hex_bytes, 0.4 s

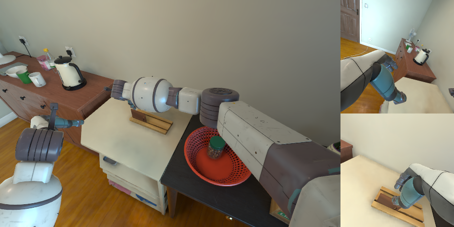R -209 627 730, -8 99 13, 45 -8 89, 26, tips 21 35 153, 30 81 154, 6 81 154. L -420 458 431, 11 63 77, 99 0 -14, 91, tips 21 -2 153, 30 -113 155, 5 -113 154. Base. Head -14 44. Camera 1529, 0 69 72, 100 0 0

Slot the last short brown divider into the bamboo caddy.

7EC803895800800800C8D8008008008008008008008008008008008008008008003D6800800800800800800800800800800800800800800
